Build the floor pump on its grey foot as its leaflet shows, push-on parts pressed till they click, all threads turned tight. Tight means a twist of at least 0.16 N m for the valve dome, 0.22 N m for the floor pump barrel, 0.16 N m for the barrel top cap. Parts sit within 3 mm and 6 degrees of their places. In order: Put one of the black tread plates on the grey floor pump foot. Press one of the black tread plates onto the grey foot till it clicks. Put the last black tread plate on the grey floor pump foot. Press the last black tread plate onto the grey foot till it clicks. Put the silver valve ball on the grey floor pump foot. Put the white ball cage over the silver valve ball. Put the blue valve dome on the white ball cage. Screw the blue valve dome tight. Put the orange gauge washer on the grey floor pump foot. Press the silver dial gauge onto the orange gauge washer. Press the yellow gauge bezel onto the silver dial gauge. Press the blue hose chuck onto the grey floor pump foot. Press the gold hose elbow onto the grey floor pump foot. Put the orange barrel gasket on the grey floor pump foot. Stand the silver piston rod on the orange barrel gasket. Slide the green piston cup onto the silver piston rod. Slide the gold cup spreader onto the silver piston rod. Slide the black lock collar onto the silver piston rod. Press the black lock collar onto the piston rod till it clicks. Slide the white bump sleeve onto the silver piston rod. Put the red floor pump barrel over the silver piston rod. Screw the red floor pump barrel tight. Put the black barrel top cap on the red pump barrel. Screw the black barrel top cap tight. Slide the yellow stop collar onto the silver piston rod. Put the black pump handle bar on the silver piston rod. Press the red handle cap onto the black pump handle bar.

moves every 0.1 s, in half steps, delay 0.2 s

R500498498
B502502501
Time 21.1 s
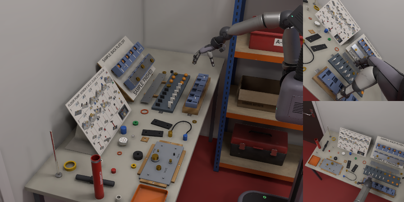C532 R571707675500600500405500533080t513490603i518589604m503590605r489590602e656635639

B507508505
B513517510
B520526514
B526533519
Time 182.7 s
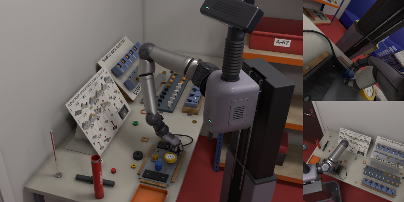C532 R526772574503600502591499459029t514519604i521561605m505561605r492535549e497662611

R502496498t499499500r500500503
R502478498
R502456498
R500442498r500500501
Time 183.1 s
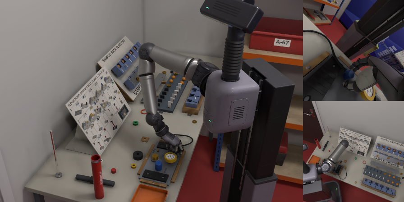C532 R526772574503600502591499459035t513515604i520563605m505563605r492534554e497662611

R502442500
R502458500
R502476498
hold
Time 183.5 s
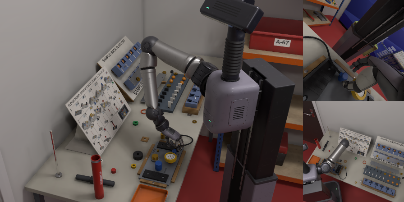C532 R527763574502600502591499459036t513515604i520563605m505563605r492534555e500655613

hold
hold
hold
B499500496
B494499483
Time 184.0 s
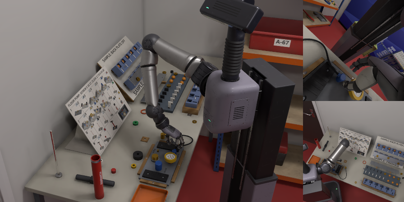C532 R527762574502600502591499459036t513515604i520563605m505563605r492534556e501653614

B488498466
B483497451
B480497441
B478497436
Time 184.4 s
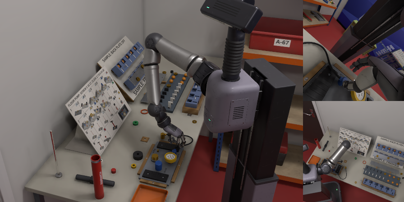C532 R530762578503600503589499454036t513515604i520563605m505563605r492534556e507653619

B479497437
B481497444
B485497456
B491498472
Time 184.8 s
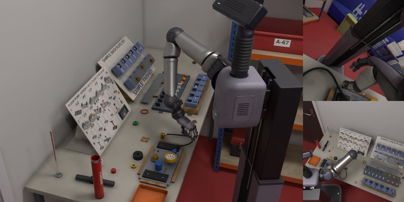C532 R547762591503600502579499438036t513515604i520563605m505563605r492534556e532653635

B497500489
hold
hold
hold
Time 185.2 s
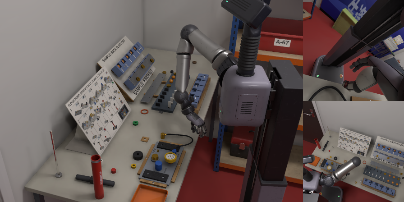C532 R557762596503600501573499431036t513515604i520563605m505563605r492534556e545653642

hold
hold
hold
R496498496500502500500t500499500i500501500m500501500
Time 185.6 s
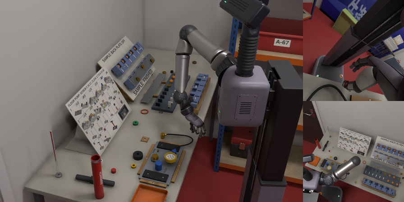C532 R556762596503600502573499432036t513515604i520563605m505563605r492534556e545653641

R484498491500516500500t500491500i500510500m500510500
R471496486500530500500t500487500i500513500m500513500
R459494480500542500500
R453494477500548500500t500494500
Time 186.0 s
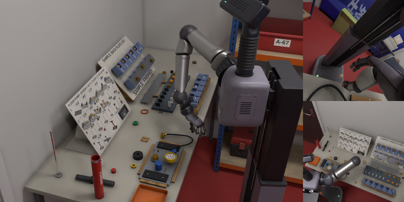C532 R555762595503600501571499430040t513513604i520566605m505566605r492534556e545653642

R449494475502550502500
R449494477502552502500
R449494475500552502500
R449494475500552502500
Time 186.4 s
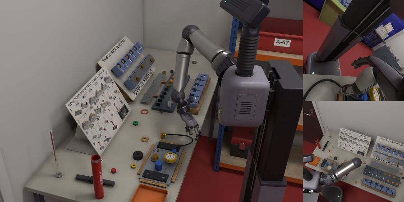C532 R549761593504600501555499417061t513502604i520576605m505576605r492534556e548654644

R451494477500550500500
R451494477500550500500
R451494477500552500500
R451494475500552502500
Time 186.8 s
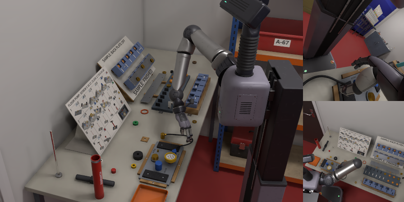C532 R541760589503600500530500405062t512502604i520576605m505576605r492534556e549654645

R451494475500552502500
R451494475500550502500
R449494477500550502500
R449494477500550502500
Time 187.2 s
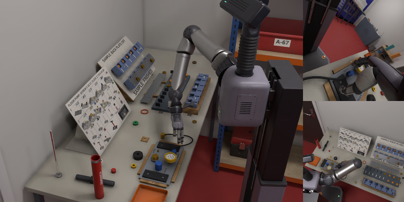C532 R533759586503600500502500400062t512502604i520576605m505576605r492534556e549655645

R453494479500552500500
R455494479500552500500
R459494484500550500500
R461494488502550502500
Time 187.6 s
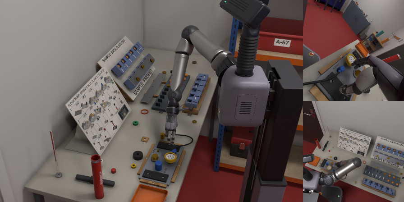C532 R524758582502600499471500404062t512502604i520576605m505576605r492534556e547654643

R462496494502550502500
R466498498502552502500
R472498500500552502500
R476498505500550502500
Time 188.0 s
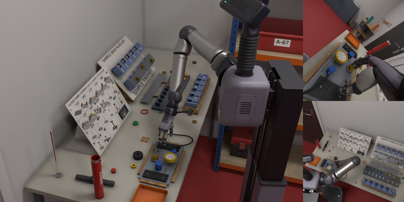C532 R518758580502600499448500414062t512502604i520576605m505576605r492534556e544654641

R479498511500550500500e502510504
R481500515500550500500e504514506
R485500519502552500500e506514508
R489502521502552500500
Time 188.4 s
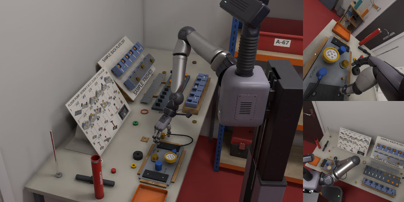C532 R513758581501600499424500435062t512502604i520576605m505576605r492534556e543655641

R492502528502550500500
R494502532502550500500
R498502536502550500500
R502504540502552500500
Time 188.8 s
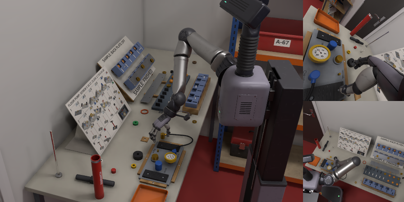C532 R511758584501600499409500459062t512502604i520576605m505576605r492534556e544657642

R506504544502552500500
R507506548500552500500
R509506551502550500500e529522522
R511506551502550500500
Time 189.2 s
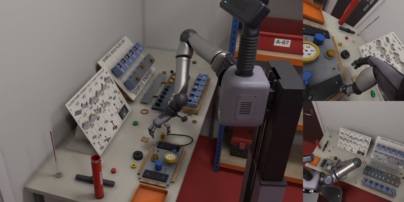C532 R511759591501600499401500486062t512502604i520576605m505576605r492534556e546659644

R511506551502550500500
R511506551502550500500
R511506551502552500500
R511506551502552500500
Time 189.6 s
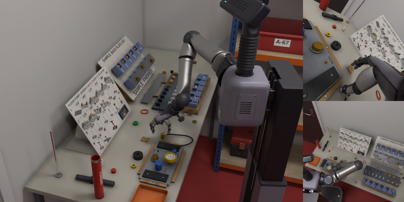C532 R512760599500600499401500514062t512502604i520576605m505576605r492534556e551663648

R509510549502548500500
R510516543500544500500
R506528530500530500500
R505538516
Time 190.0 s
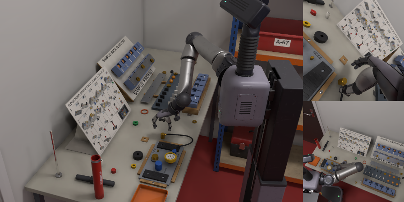C532 R514761607500600500409500541062t512502604i520576605m505576605r492534556e554665649

R502534506
R500522502
R500510500500502500500
hold
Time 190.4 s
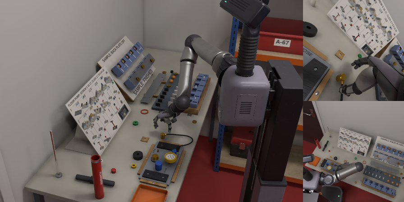C532 R515765611500600500415500552062t512502604i520576605m505576605r492534556e552668649

hold
hold
R502514498t500505500i500496500m500496500
R502530498t500513500i500488500m500488500
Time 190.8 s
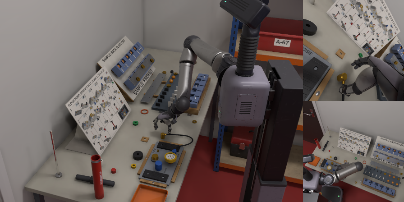C532 R515767612500600500415500553062t512502604i520576605m505576605r492534556e551669648

R502540498i500488500m500488500e480528491
R500538498t500504500i500499500m500499500
R500528498t500501500i500498500m500498500
R500516500t500501500i500498500
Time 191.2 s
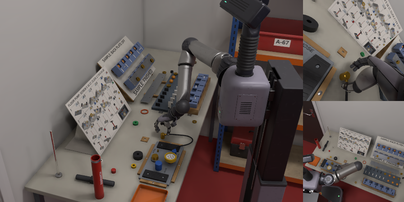C532 R515772612500600500415500553040t513513604i520566605m505566605r492534556e549671647

Rt500507499i500494499m500494499r500500499
R500502498t500501500i500499500m500499500r499500500
Rt500506500i500497500m500497500r500500499
Rt500502500r500500501
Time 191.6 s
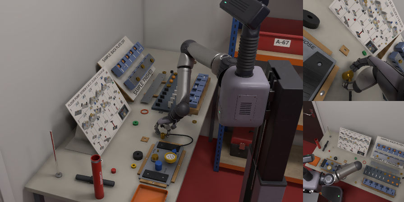C532 R515775612500600500415501553037t513514604i520564605m505565605r492534555e547673646

Rt500504500i500495500m500496500
Rt500504500i500495500m500496500
Ri500495500m500496500
Rt500503500i500495500m500496500
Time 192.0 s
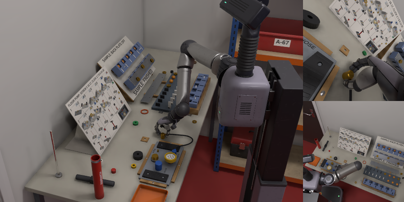C532 R515775612500600500415500553030t513518604i520561605m505561605r492534556e547673646

Rt500503500i500495500m500496500
Rt500504500i500495500m500496500
Ri500499500m500496500
Rt500499500m500496500
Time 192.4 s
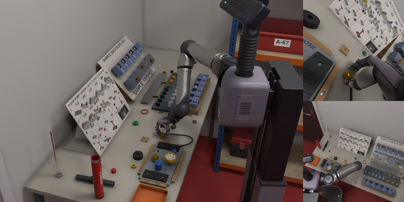C532 R515775612500600500415500553021t513522604i520555605m505556605r492534556e547673646

Rm500496501
Rt500502500i499498500m501500500
Rt500508498i499496499m500499499r500500499
Rt501513497i499494498m500497498r500500497
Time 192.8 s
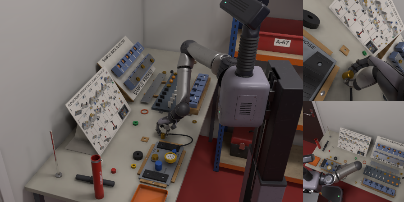C532 R515775612500600500415500553018t513522605i520554606m505552605r492534556e547673646

Rt501514496i499493498m500495498
hold
R500492498i499492498m500495498r500500498
R500486498r500500498
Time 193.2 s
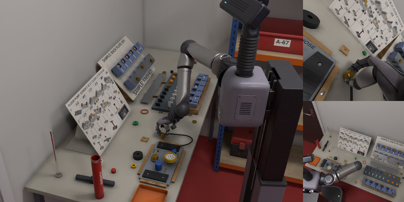C532 R515775612500600500415501553015t513525604i520554605m505552605r492534553e547673646

R500474498r500500498
R502466498
R502458498r500500498
R502454498
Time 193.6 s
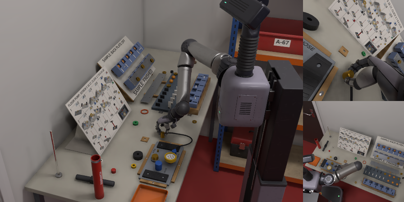C532 R515773612500600500415500553015t513525604i520553606m506552605r492534551e548672647

R500462498
R500476498r500501498
hold
hold
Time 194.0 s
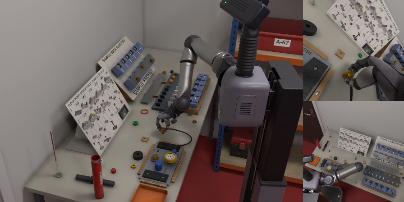C532 R515766612500600500415500553015t513525604i520553606m506552605r492534549e552668649

hold
Rr500501499
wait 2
R485498489502484500500
R467500480502470500500e486494493
R458500470502458500500e479490489
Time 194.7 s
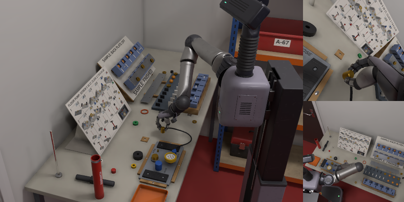C532 R515765612500600500415500553015t513525604i520553606m506552605r492536547e553668649

R460502464500452500500
R468502458500450500500
R476502457500450502500
R485500453500450502500
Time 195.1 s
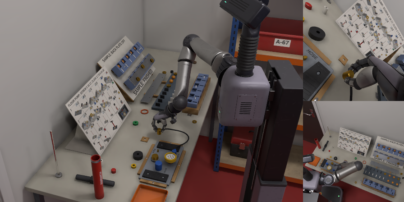C532 R510766608500600500407500536015t513525604i520553606m506552605r492536547e549666647

R493500450500450502500
R499500448500450500500
R503500444502450500500
R505500442500450500500t502512497m499494498
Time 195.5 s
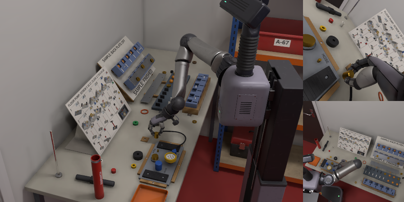C532 R507766602500600500401500513015t513525604i520553606m506552605r492536547e546665645

R505500442500450500500
R505500442500450502500
R507500442500452502500e479500483
R507500444500452502500e479498483
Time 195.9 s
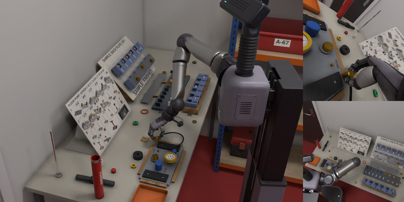C532 R507766593499600501401499485015t513525604i520553606m505552605r492536547e541664642

R507500448500454500500e481500483
R504500462500466500500e485496487
R503500476e490500491
hold
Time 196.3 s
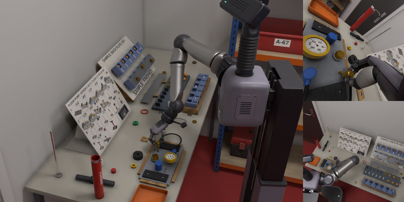C532 R508767584498600501410499456015t513525604i520553606m505551605r492536547e538663639

hold
hold
R500498498
hold
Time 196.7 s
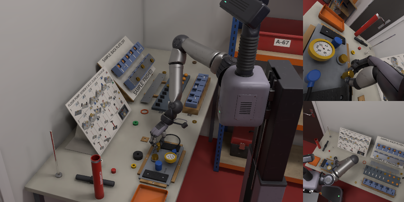C532 R508767581498600500414499449015t513525604i520553606m505551605r492536547e537663638

hold
Rt502520493i498489496m500492496
R498502500500502498500t503529488i497485494m500488494
R498508500t503529487i497484494m500487493
R500516500t503529487i498483493m500487493
R500522498
R502522498
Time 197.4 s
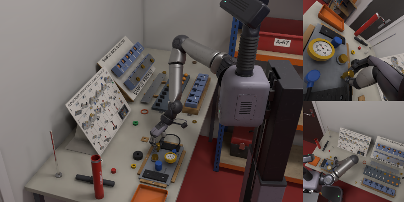C532 R508767581499600500414499450013t513526604i519553605m505551605r492536547e536664637

R500518498
hold
hold
hold
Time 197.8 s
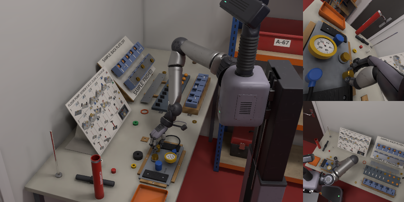C532 R508771581499600500413499450013t513526604i522552605m506551605r492536547e535667637

hold
hold
R500500498t505529487i495485494m498486493
R502504498
R502508498
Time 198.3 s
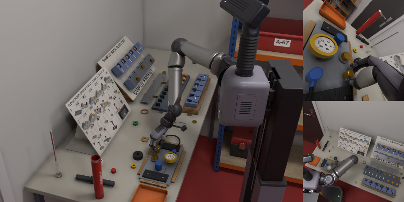C532 R508771581499600500414499450013t513526604i522552605m506551605r492536547e535667637

R500512498
R500516500
R500520500
R500522500
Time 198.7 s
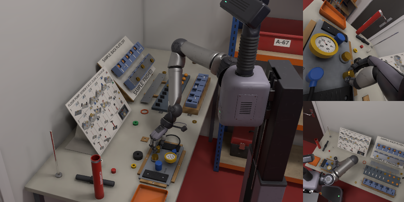C532 R508772581499600500414499450013t513526604i520552605m505551604r492536547e535668637

R500524500t503530486m499488494
R502526500
hold
hold
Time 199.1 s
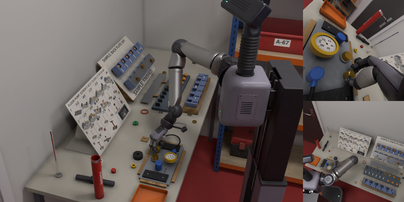C532 R508773581498600500414499450013t512525604i520552605m504550604r492536547e535669637

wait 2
R500512502
R500504500
R500498500
R500494500
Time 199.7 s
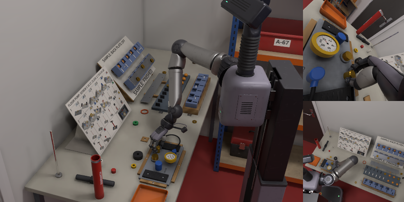C532 R508773581498600500414498450013t511525604i520551605m504550603r492536547e535669637

R500494500
hold
hold
hold
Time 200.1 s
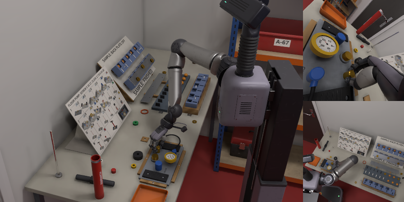C532 R508773581499600500414499450013t512526604i520552605m504550604r492536547e535668637

Rt503523491i498488496m501490496
Rt501508498i499496499m500497499
Rt500499500i500501500m500501500
Rt500498500i500502500m499502500
Rt499497500i500503500m500503500
Rt499497500i500504500m500504500
Rt500491500i500509500m500509501r500499504
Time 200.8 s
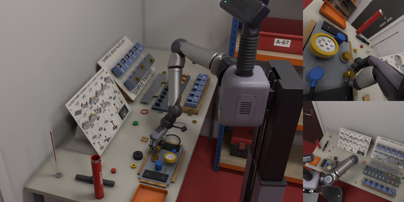C532 R508772581499600500414499450018t513523604i520555606m504553604r492536547e535668637

Rt500491500i500507500m501508501
Rt500495500m501506501r500499505
Rt500499500m501503500r500499505
Rm501502500
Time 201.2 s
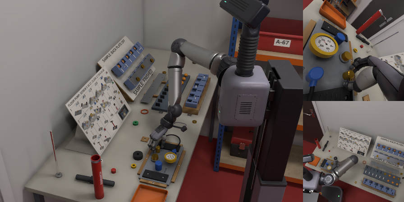C532 R508772581499600500414499450034t512515605i520563606m504561605r492535551e535668637

hold
R500496498r500500501
R500478498
R500456498
